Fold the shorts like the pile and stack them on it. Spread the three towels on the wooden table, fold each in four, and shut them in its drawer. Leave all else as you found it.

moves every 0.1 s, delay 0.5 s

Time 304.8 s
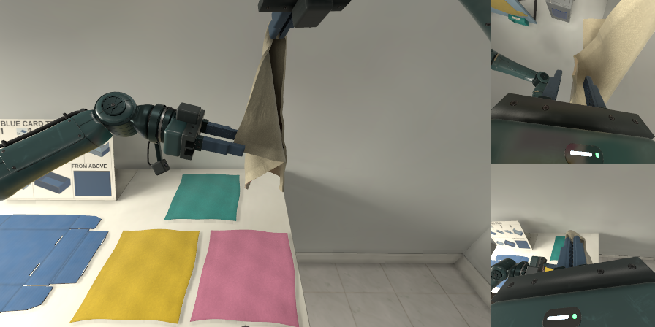C536 R513506350480554582597499524004e587517300 L501552336596527501499500600042e391555289 E500535

hold
hold
hold
hold
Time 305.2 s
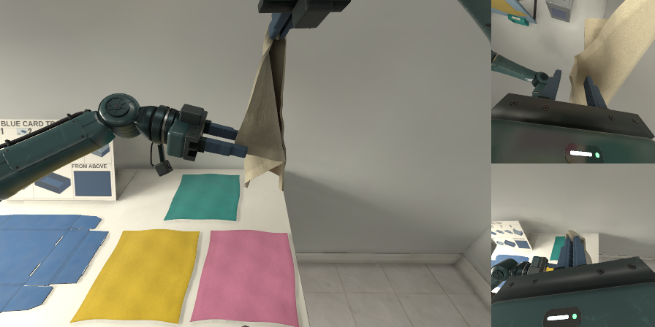C536 R513507350480554582597499524004e587517300 L501552336596527501499500600040e392555289 E500535

hold
hold
hold
hold
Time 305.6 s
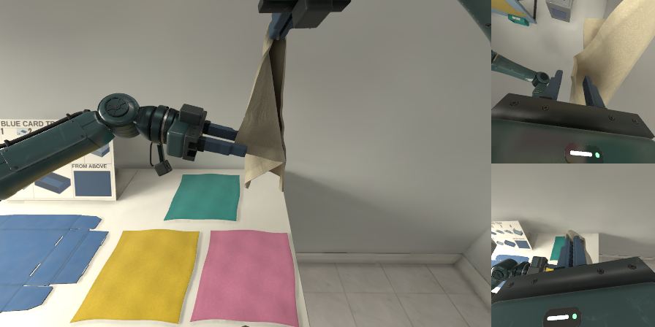C536 R513507350480554582597499524004e587517300 L501552336596527501499499600040e392555289 E500535

L500500500500500500490
hold
hold
hold
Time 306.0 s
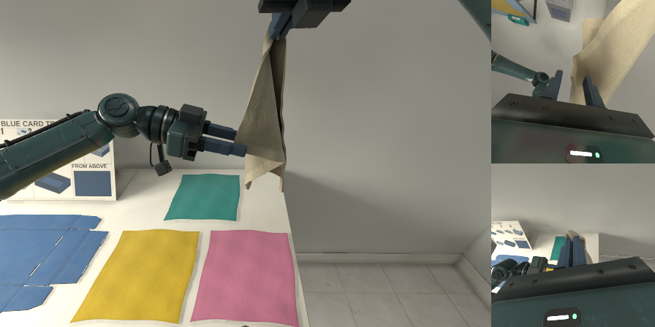C536 R513507350480554582597499524004e587517300 L501552336596527501499500600040e392555289 E500535

L501500500500500500490
hold
L500500500
hold
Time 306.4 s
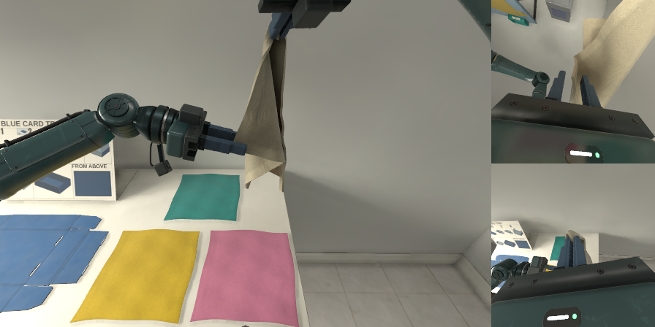C536 R513507350480554582597499524004e587517300 L501552336596527501499500600030e392555289 E500535

L500500500500500500490
L500500500
hold
hold
L500500500500500500495
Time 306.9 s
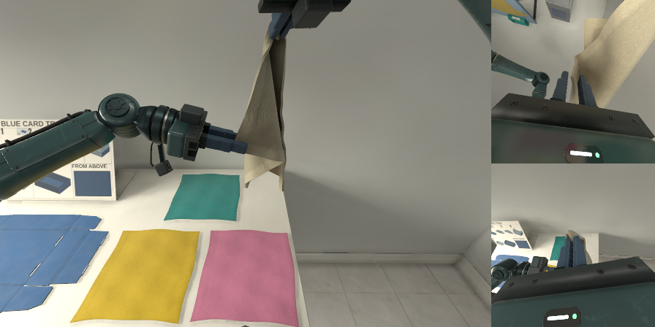C536 R513507350480554582597499524004e587517300 L501552336596527501499500600020e392555289 E500535

L500500500500500500495
hold
hold
hold
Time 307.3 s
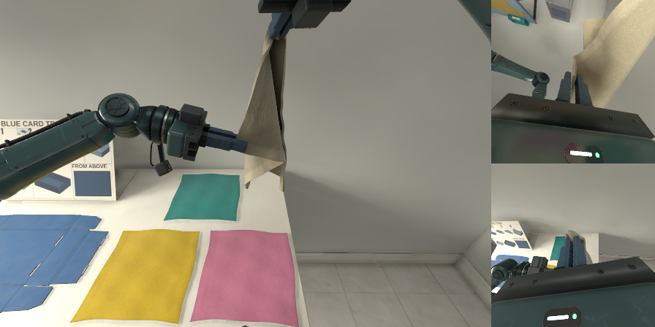C536 R513507350480554582597499524004e587517300 L501552336596527501499500600010e392555289 E500535

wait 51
R500502500500499501500 L489497503503497506500
R501505500500497501500 L479495505507494511500
R502506499500497500500 L476493505508494512500
R502506499500497500500 L478494505507494513500
R501506500500497500500 L479493506508494513500
R502506500500497500500 L480492506508494513500
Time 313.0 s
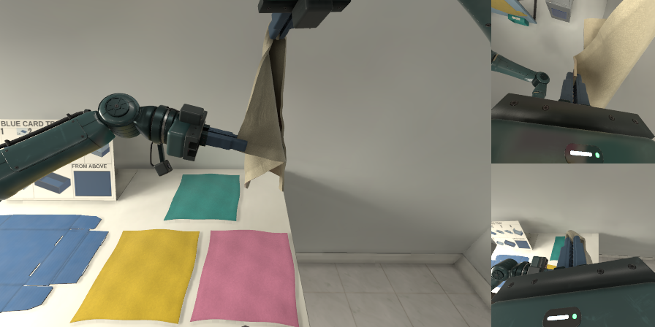C536 R513507350480554582597499524004e587517300 L501552336596527501499500600004e392555289 E500535

R503506500500497500500 L481492505508494513500
R503507500500497500500 L484492505508494513500
R503507500500497500500 L487491505508494512500e499478496
R504507500500497501500 L489490506508494512500e500479497
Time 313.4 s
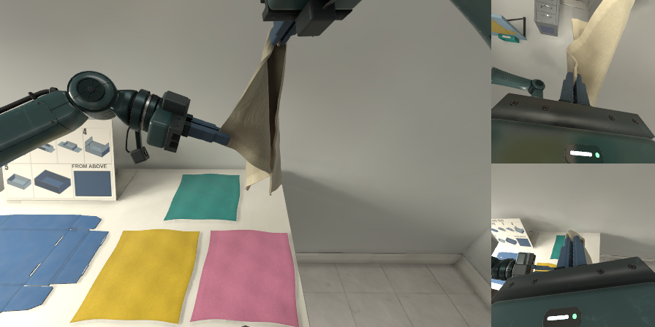C536 R513509350476554581596500528004e590519300 L491550339590543513492488599004e386546285 E500535

R504508500500497501500e510506496 L491490505508494513500
R504508500500497500500 L493490505508493513500
R504508500500496500500 L494490505509493513500
R505508500500496500500 L494489505509494513500
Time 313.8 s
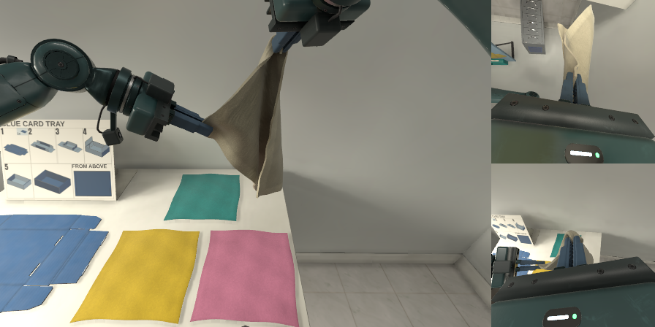C536 R514512350473554580595500532004e592522299 L483546341578557527487474596004e384538283 E500535

R506509500500496500500 L494488505508494513500
R506509500500497500500 L494487505508493512500
R506509500500497500500 L494487506509493512500
R507510499500496500500 L494486506509493513500
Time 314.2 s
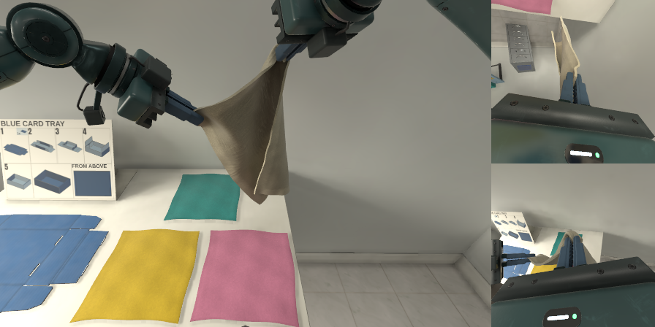C536 R516515350469554579593501536004e596525298 L479542344563566541484459590004e385529282 E500535

R508511500500496500500 L495486506509494513500
R508510500500497500500 L496485505508494513500
R507510500500497500500 L496485505508493513500
R508509500500497500500 L497486505508494511500
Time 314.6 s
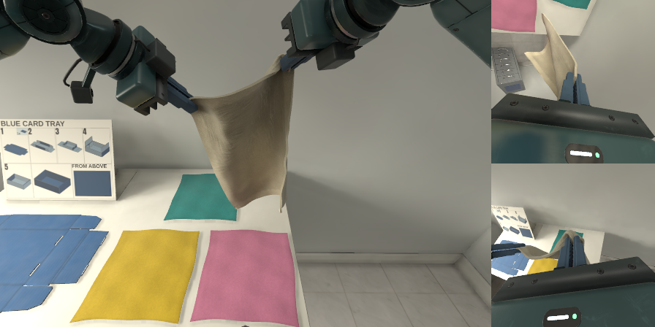C536 R518519350465554577591501541004e600529296 L476536346545570556485445582003e388522283 E500535

R505506500 L499491503505496507500
L499497501
hold
hold
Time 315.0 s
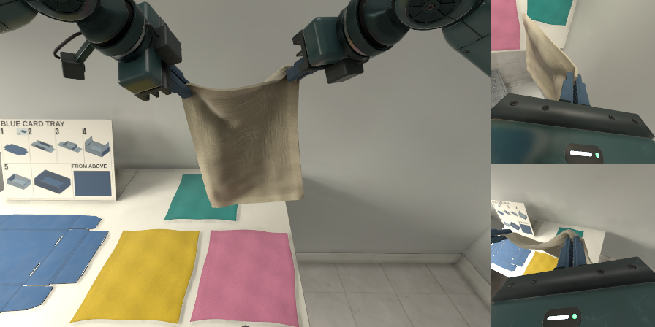C536 R522524350461554575589501545004e605533293 L474530349525569568490432572003e393515285 E500535

L501500500
hold
R500500500
hold
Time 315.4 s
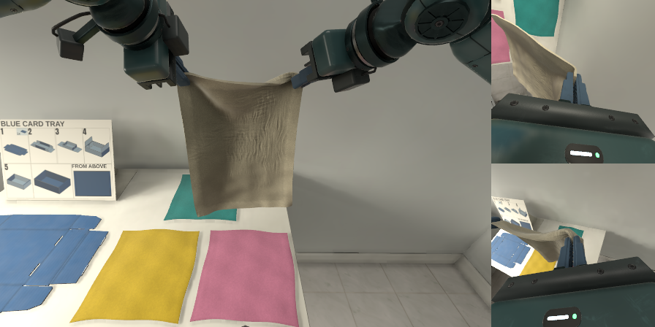C536 R524526350459554574588501548004e608536291 L473526350512565575494425566003e397510286 E500535

hold
hold
hold
hold
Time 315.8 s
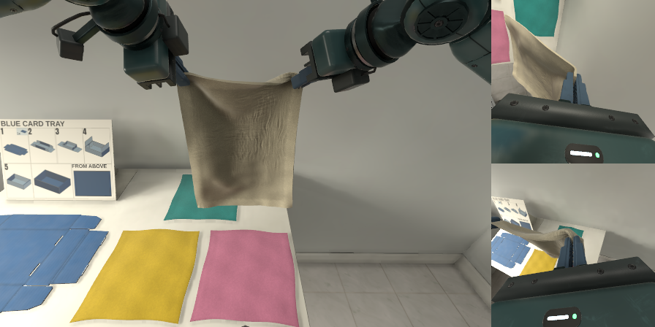C536 R524526350460554574588501548004e608536291 L473526350513565575493426566003e397510286 E500535

hold
hold
hold
hold
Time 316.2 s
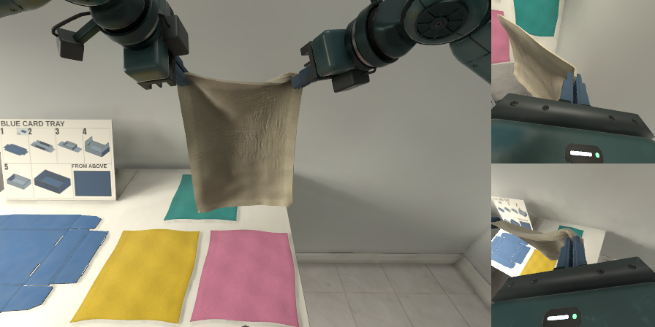C536 R524526350460554574588501548004e608536291 L473526350513565575493426566003e397510286 E500535

hold
hold
hold
hold
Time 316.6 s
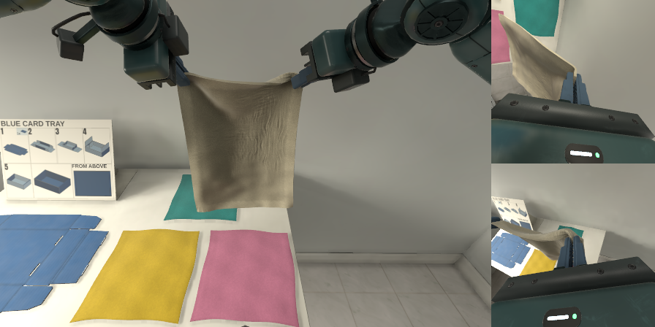C536 R524526350460554574588501548004e608536291 L473526350513565575493426566003e397510286 E500535

hold
hold
hold
hold
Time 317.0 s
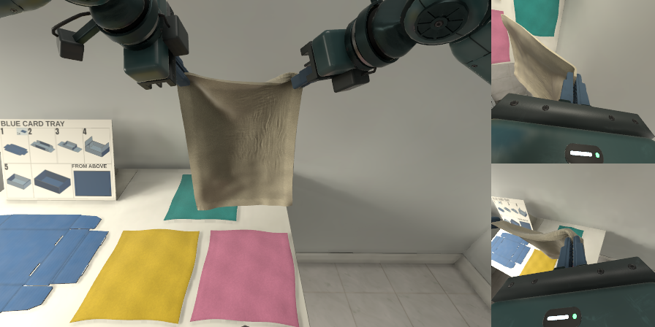C536 R524526350460554574588501548004e608536291 L473526350513565575493426566003e397510286 E500535

B500502502
B500505505
B500508509
B499511513
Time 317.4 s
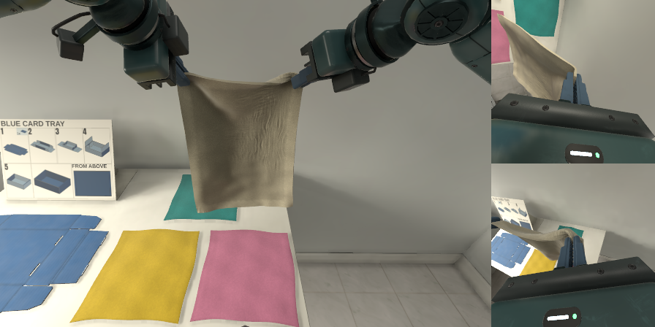C536 R524526350460554574588501548004e608536291 L473526350513565575493426566003e397510286 E500535

B499515516
B499518519
B499521522
B499523526
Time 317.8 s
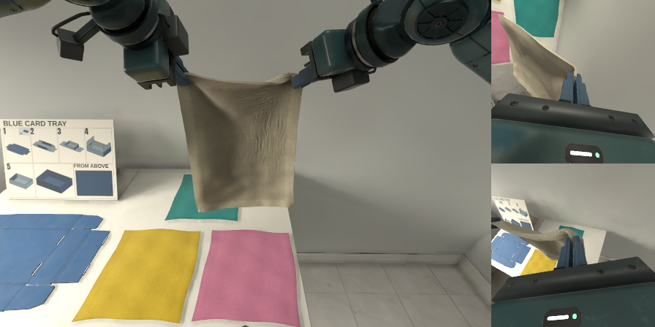C536 R524526350459554574588501548004e608536291 L473526350513565575494426566003e397510286 E500535

B499526529
B498528531
B498530533
L499500500501500500500 B498532535
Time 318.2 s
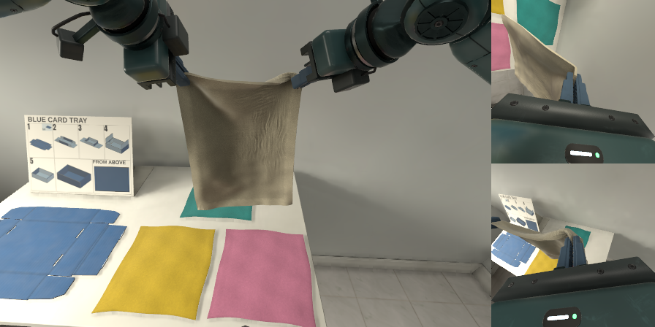C536 R524526350460554574588501548004e608536292 L473526350513565575494426566003e397510286 E500535

L500500500 B498534537
B497536539
B497537541
B497537541
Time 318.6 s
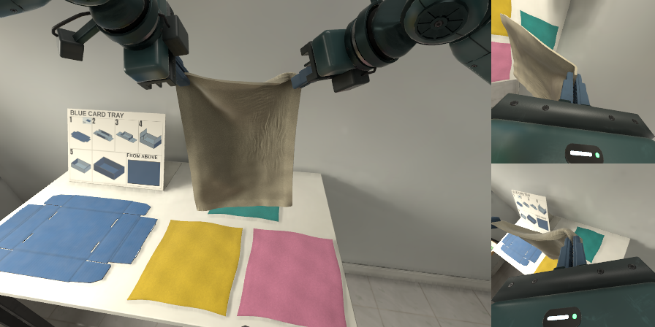C536 R524526350460554574588501548004e608536291 L473526350513565575494426566003e397510286 E500535

R500500500500499500500 B497538541
B497538542
B497538542
B498538542
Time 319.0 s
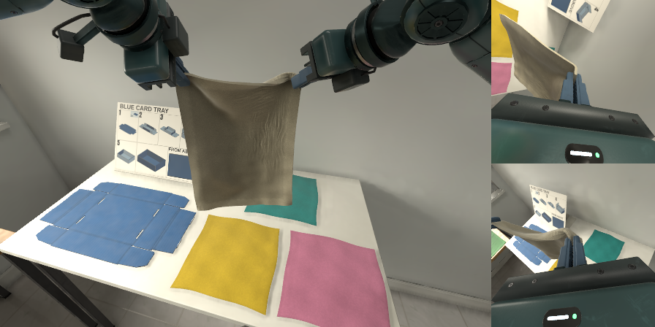C536 R524526350460554574588501548004e608536291 L473526350513565575494425566003e397510286 E500535

B498538541
B497536540
B497535539
B498534537
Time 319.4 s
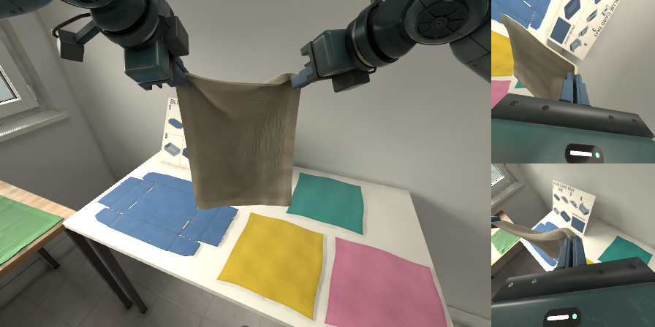C536 R524526350459554574588501548004e608536291 L473526350513565575494425566003e397510286 E500535

B498532535
R500500500 B498530534
B498528531
B498526528
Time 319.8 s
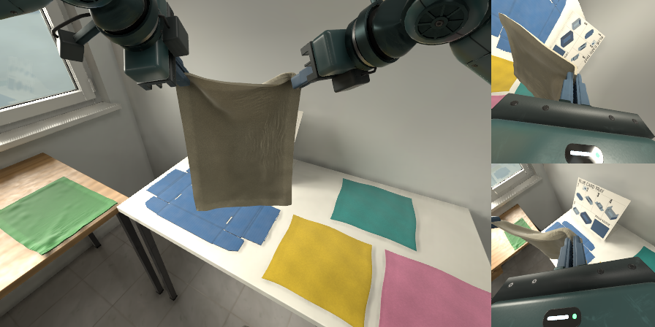C536 R524526350459554574588501548004e608536291 L473526350513565575494425566003e397510286 E500535

B499523525
B499520523
B499517519
B499515516
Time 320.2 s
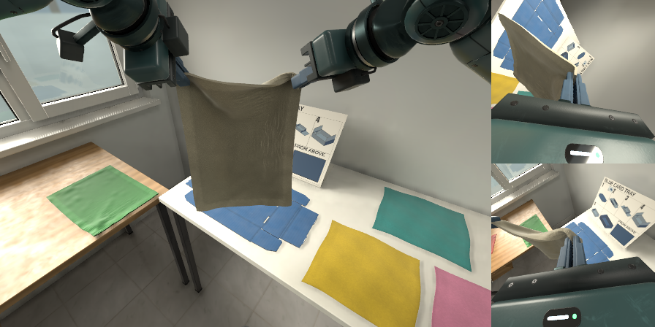C536 R524526350459554574588500548004e608536291 L473526350513565575494425566003e397510286 E500535

B500511512
B500508509
B500505505
B501502503
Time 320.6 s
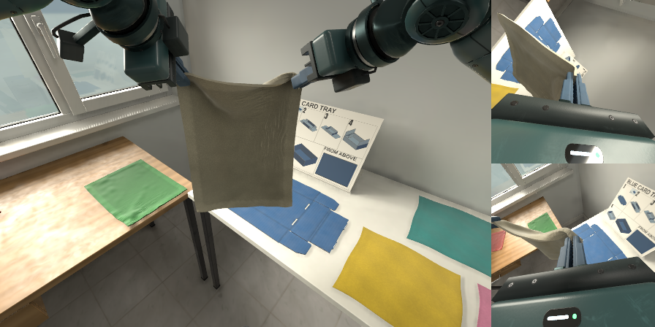C536 R524526350459554574588500548004e608536291 L473526350513565575494425566003e397510286 E500535

B506503507
B514508517
B523513528
B531518538
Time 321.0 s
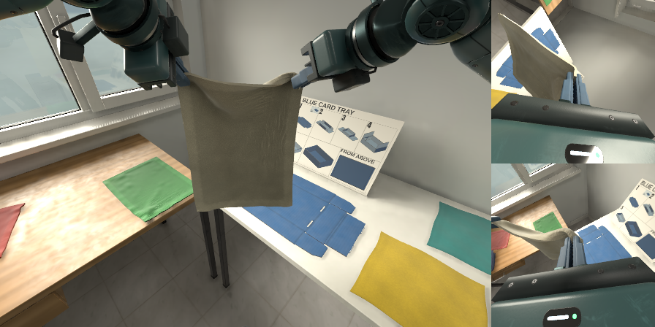C536 R524526350459554574588500548004e608536291 L473526350513565575494425566003e397510286 E500535

B538523546
B544527554
B549530560
B552533565
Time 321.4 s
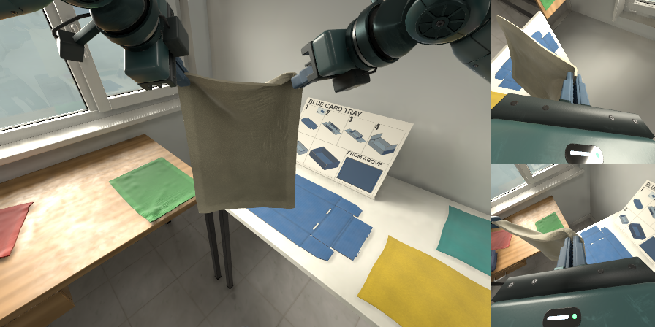C536 R524526350459553574588501548004e607536292 L473526350512565575494425566003e396510287 E500535

B555535568
B556535570
B556535570
B554534568
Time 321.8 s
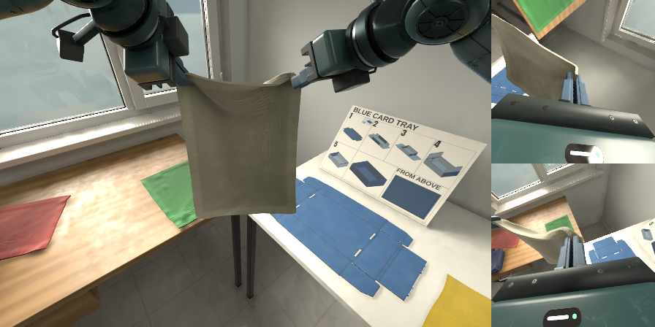C536 R524526350459554574588501548004e608536292 L473526350512565575494425566003e397510286 E500535

B551533564
B548530560
B543526553
B537522546
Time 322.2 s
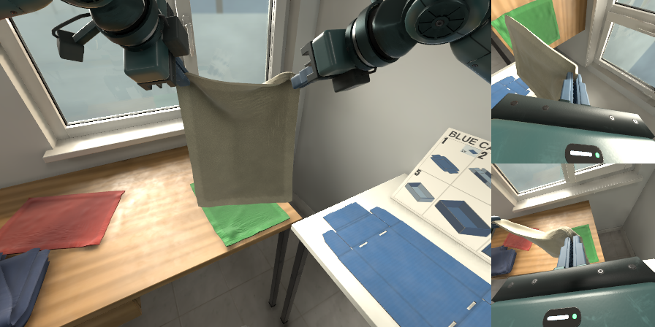C536 R524526350459554574588501548004e604536297 L473526350513565575494425566003e393510286 E500535

B530518537
B522513527
B513508517
B505503507
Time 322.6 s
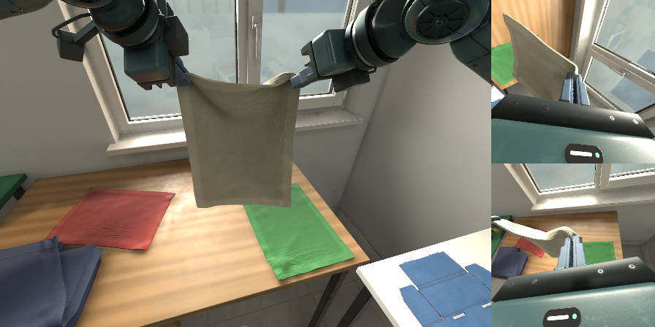C536 R524526350459554574588501548003e608536291 L473526350513565575494425566003e397510286 E500536

hold
hold
hold
hold
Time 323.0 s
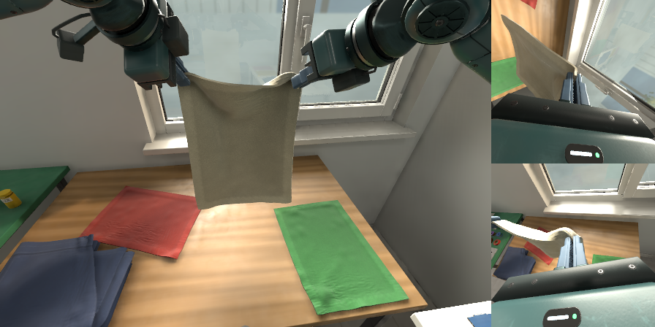C536 R524526350459554574588500548003e608536291 L473526350513565575494425566003e397510285 E500536

hold
hold
hold
hold
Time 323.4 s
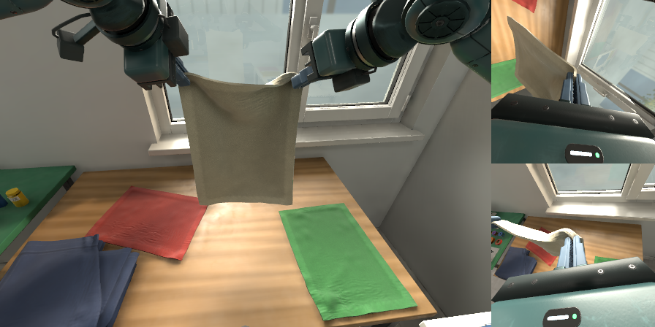C536 R524526350459554574588501548003e608536292 L473526350513565575494425566003e397510286 E500535

hold
hold
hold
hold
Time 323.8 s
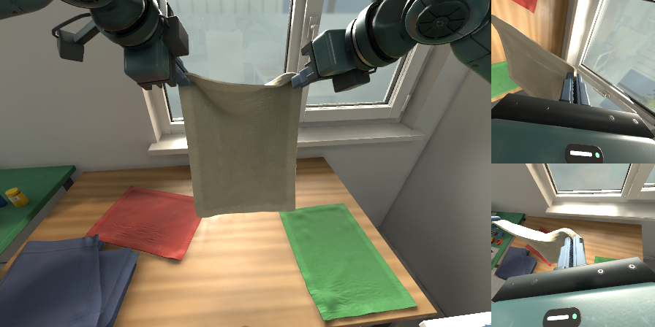C536 R524526350459554574588501548003e608536291 L473526350513565575494425566003e397510286 E500535

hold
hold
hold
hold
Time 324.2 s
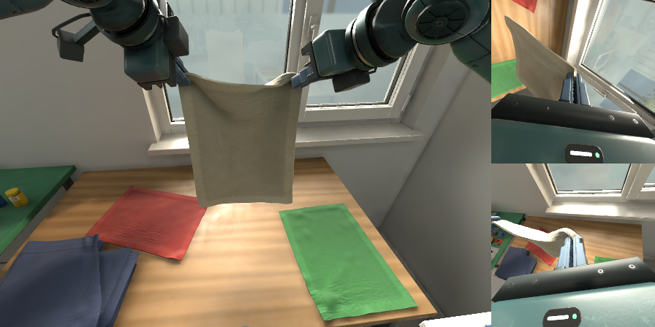C536 R524526350459554574588501548003e608536291 L473526350513565575494425566003e397510286 E500535

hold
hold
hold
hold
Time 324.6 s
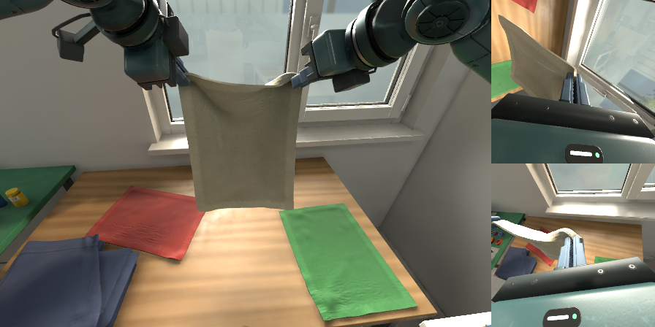C536 R524526350459554574588501548003e608536291 L473526350513565575494425566003e397510286 E500535

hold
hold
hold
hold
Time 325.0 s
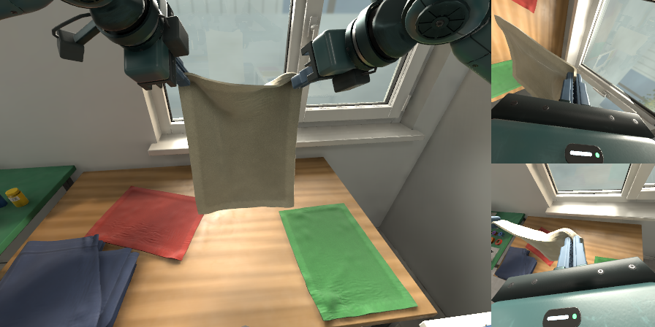C536 R524526350459554574588501548003e608536291 L473526350513565575494425566003e397510286 E500535

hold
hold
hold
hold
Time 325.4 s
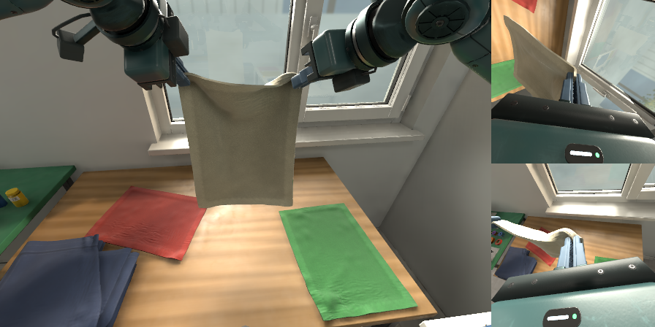C536 R524526350459554574588501548003e608536291 L473526350513565575494425566003e397510286 E500535

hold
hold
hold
R500502518 L499502518
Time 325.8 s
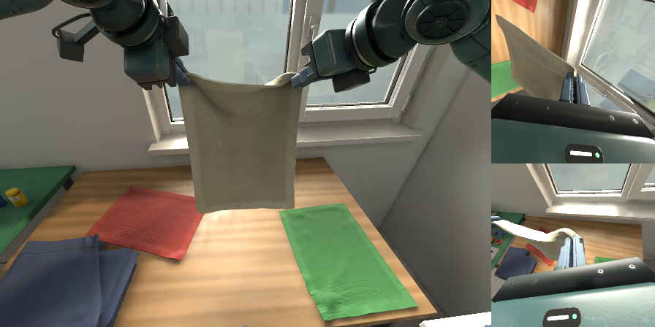C536 R524526350459554574588501548003e608536291 L473526350513565575494425566003e397510286 E500535

R501503535 L498503535
R501506541499500499500 L498506541
R501506539499500499500 L498507539
R500507535 L498507535
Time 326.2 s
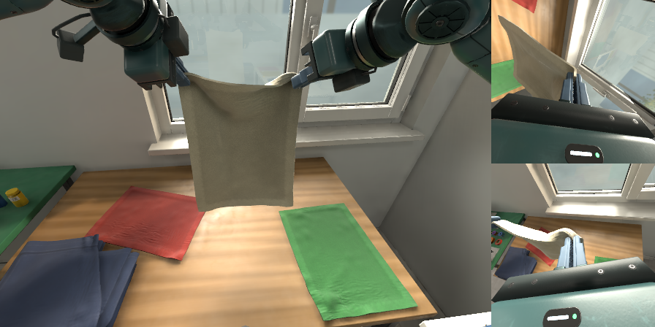C536 R524526350459554574588501548003e608536291 L473526350513565575494425566003e397510286 E500535

R500508533500500500500 L498508533e511504509
R501509532500500499500 L498510532
R501511530 L498510530
R500512527499500499500 L498512527
